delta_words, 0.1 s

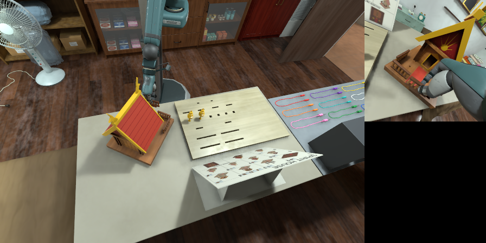R -107 682 571, 10 99 -2, -31 1 -95, 0, tips 15 38 124, 16 56 126, 7 45 63. Base. Camera 1588, 7 84 54, 100 -8 0

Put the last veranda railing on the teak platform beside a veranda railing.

R left 45 down 2 near 5 cw 3t501509497i501491496m500500500 B500500500
